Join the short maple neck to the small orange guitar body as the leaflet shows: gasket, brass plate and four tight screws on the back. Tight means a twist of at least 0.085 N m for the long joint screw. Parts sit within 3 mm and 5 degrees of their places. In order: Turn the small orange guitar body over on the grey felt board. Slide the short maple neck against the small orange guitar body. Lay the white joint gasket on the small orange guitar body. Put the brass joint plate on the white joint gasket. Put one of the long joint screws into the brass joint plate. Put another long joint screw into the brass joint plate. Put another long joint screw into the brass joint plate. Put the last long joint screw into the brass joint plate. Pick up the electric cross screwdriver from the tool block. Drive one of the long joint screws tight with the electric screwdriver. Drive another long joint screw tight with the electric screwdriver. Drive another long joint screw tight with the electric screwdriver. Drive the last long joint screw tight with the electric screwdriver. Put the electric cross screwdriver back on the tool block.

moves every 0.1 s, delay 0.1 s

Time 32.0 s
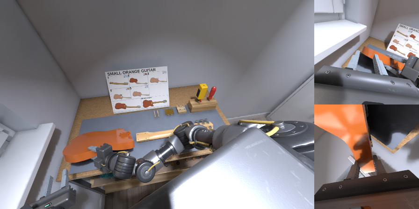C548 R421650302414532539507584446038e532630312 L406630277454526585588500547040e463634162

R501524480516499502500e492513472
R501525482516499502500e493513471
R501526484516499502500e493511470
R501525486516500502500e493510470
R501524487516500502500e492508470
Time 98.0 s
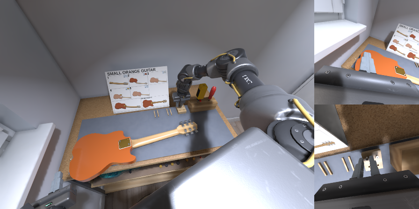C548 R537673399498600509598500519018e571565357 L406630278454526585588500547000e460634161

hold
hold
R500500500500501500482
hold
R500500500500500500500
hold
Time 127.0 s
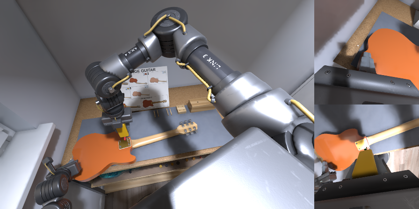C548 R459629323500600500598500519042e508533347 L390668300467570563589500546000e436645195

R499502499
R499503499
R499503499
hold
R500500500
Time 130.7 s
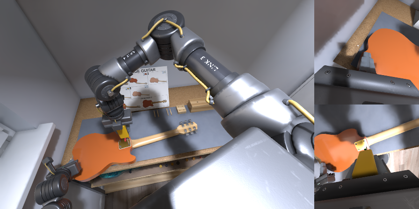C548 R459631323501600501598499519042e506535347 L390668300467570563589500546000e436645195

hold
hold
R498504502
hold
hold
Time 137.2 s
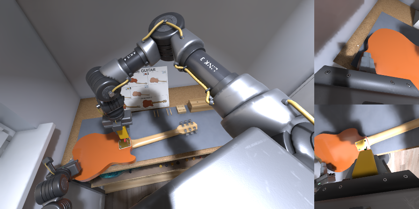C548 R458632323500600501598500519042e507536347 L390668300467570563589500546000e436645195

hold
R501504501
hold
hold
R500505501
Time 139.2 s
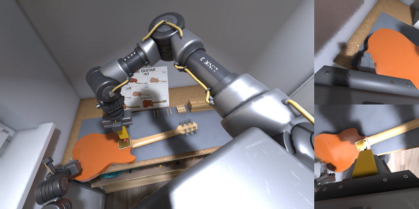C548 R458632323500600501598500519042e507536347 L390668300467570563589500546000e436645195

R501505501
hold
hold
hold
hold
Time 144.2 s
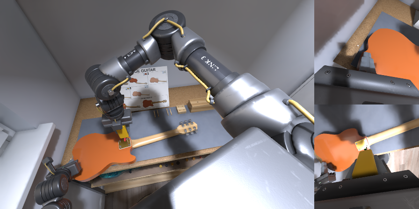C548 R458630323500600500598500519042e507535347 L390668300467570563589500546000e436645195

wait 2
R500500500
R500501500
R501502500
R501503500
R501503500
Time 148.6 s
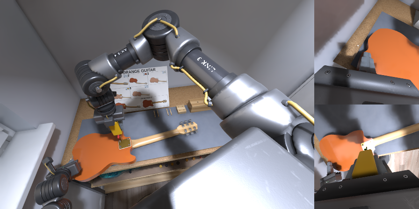C548 R448629326501600500598499520042e501534343 L390668300467570563589500546000e436645195

R490504504
R497503502
R500502501
hold
hold
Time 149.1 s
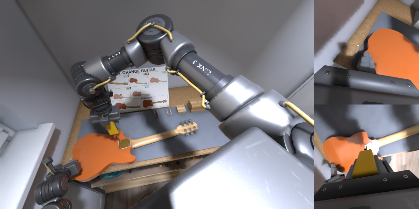C548 R445630327500600500598500519042e499536342 L390668300467570563589500546000e436645195

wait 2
R500501500
R500503500
R500504500
R500504500
R500505500
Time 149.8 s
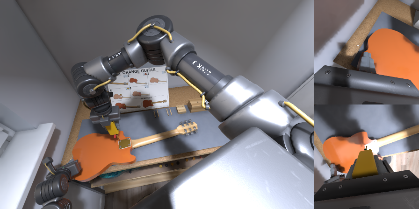C548 R445631327500600500598500519042e499536342 L390668300467570563589500546000e436645195

hold
hold
hold
hold
hold
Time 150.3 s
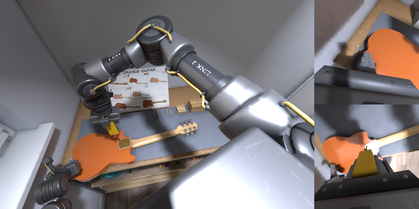C548 R445631327500600501598500519042e498536342 L390668300467570563589500546000e436645195

R500505500
hold
hold
hold
hold
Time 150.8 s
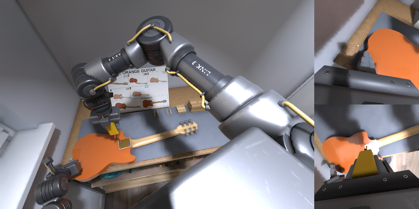C548 R445631327500600501598500519042e498537342 L390668300467570563589500546000e436645195

hold
hold
R500505500
hold
hold
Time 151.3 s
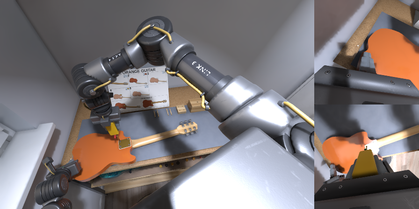C548 R445632327500600501598500519042e498537342 L390668300467570563589500546000e436645195

hold
hold
hold
R500505500
hold
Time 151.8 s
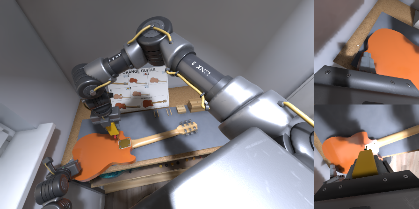C548 R445632327500600501598500519042e498537342 L390668300467570563589500546000e436645195

hold
hold
hold
hold
R500505500
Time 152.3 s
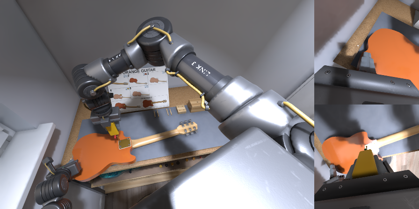C548 R445632327500600501598500519042e498537342 L390668300467570563589500546000e436645195

hold
hold
hold
hold
R500505500
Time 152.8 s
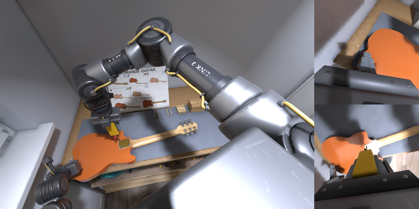C548 R445632327500600501598500519042e498537342 L390668300467570563589500546000e436645195

hold
hold
hold
hold
R500505500
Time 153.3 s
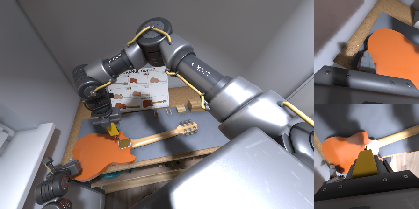C548 R445633327500600501598500519042e498537342 L390668300467570563589500546000e436645195

hold
hold
hold
hold
R500505500
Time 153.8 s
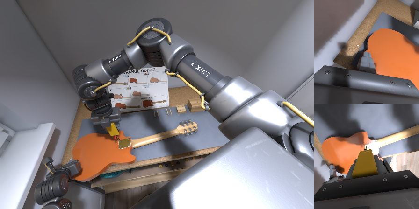C548 R445633327500600501598500519042e498538342 L390668300467570563589500546000e436645195

hold
hold
hold
hold
hold
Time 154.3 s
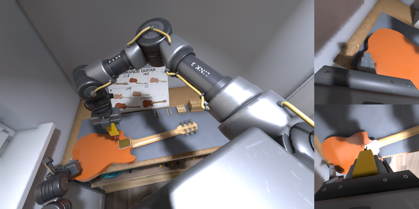C548 R445633327500600501598500520042e498538342 L390668300467570563589500546000e436645195

R500505500
hold
hold
hold
hold
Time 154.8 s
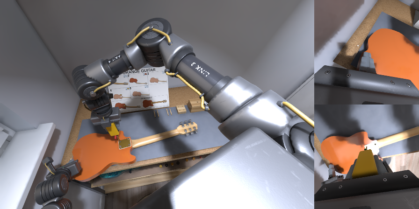C548 R445633327501600501598499521042e498538342 L390668300467570563589500546000e436645195

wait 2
R500504501500500500500
R500502501500498500500
R500499501499497500500
R500493500
R500487497
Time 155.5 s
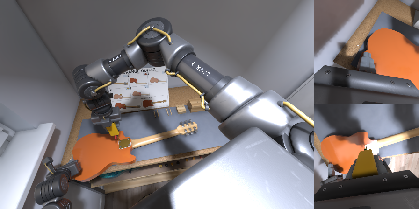C548 R445633327500600500597500524042e498537342 L390668300467570563589500546000e436645195

R503486490500502500500
R505490483501503500500
R506497481500504500500
R504502483500503500500
R503505490
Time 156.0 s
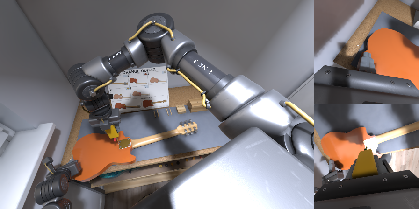C548 R448629320500600500598500519042e499535342 L390668300467570563589500546000e436645195

R501504495
R500502499
hold
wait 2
R500500501
R500502501
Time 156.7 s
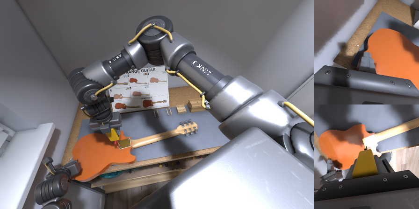C548 R448631319500600500598500519042e498536342 L390668300467570563589500546000e436645195

R500504500
R500504500
R500505500
hold
hold
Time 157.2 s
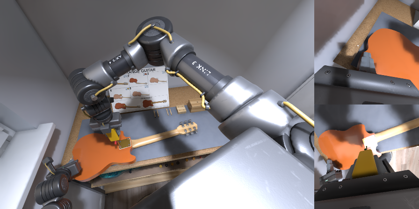C548 R448631319500600501598500519042e498537342 L390668301467570563589500546000e436645195

hold
hold
hold
hold
R500505501
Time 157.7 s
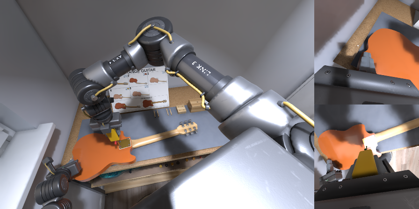C548 R448631319500600501598500519042e498537342 L390668300467570563589500546000e436645195

hold
hold
hold
hold
hold
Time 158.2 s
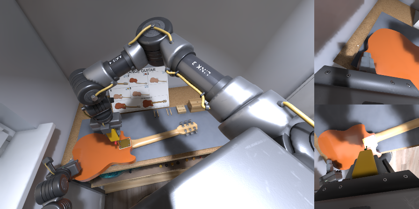C548 R448631319500600500598500519042e498537342 L390668300467570563589500546000e436645195

R500505500
hold
hold
hold
hold
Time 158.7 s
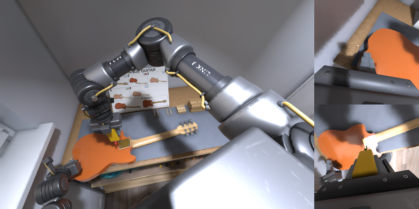C548 R448632319500600501598500519042e498537342 L390668300467570563589500546000e436645195

R500505501
hold
hold
hold
hold
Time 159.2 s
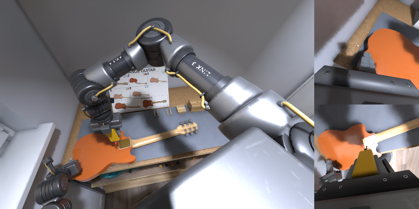C548 R448632319500600500598500519042e498537342 L390668300467570563589500546000e436645195

R500505500
hold
hold
R500505501
hold
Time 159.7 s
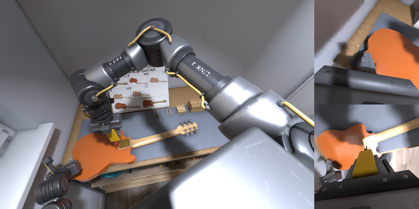C548 R448632319500600501598500519042e498538342 L390668300467570563589500546000e436645195

hold
hold
R500505500
hold
hold
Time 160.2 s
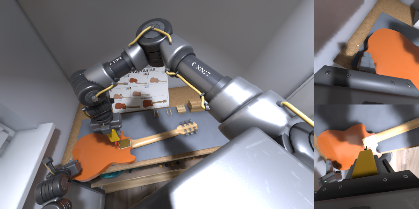C548 R448632319500600501598500519042e498538342 L390668300467570563589500546000e436645195

hold
R500505501
hold
hold
hold
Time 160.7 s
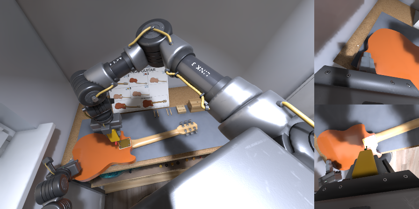C548 R448633319500600500598500519042e498538342 L390668300467570563589500546000e436645195

hold
R499505500
hold
hold
R500504501
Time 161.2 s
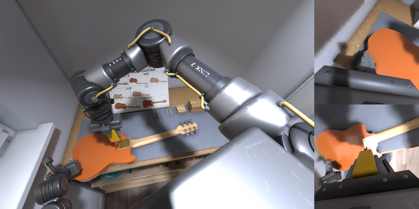C548 R448633319500600501598500519042e498538342 L390668300467570563589500546000e436645195

hold
R500505501
hold
hold
hold
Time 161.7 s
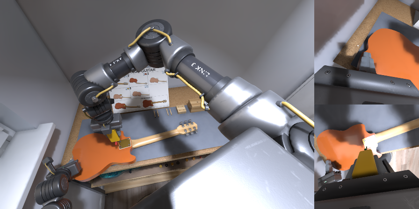C548 R448633319500600500598500520042e498538342 L390668301467570563589500546000e436645195

hold
hold
hold
hold
hold
hold
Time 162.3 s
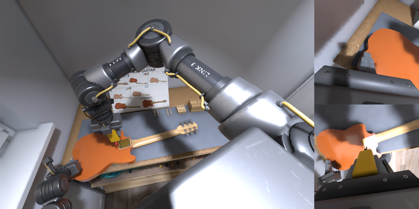C548 R448633319500600500598500521042e498538342 L390668301467570563589500546000e436645195

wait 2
R500504501500501500500
R500503501500500500500
R500501501500498500500
R500499500500497500500
R500493501
R501488502
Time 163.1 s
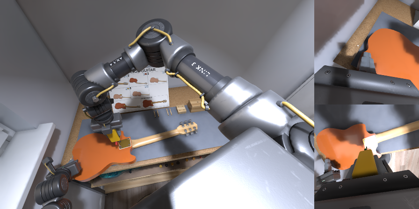C548 R448633319500600500597500523042e498538342 L390668300467570563589500546000e436645195

R505485507
R510489513500501499500
R515493522500503500500
R517499525500504500500
R516503523
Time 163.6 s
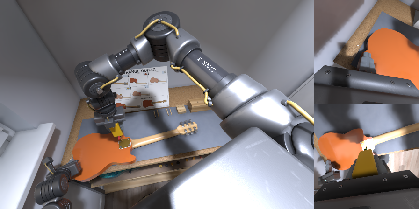C548 R452628325500600501598500521042e503534345 L390668300467570563589500546000e436645195

R512505516500502500500
R506504508
R501503503
hold
R499500500
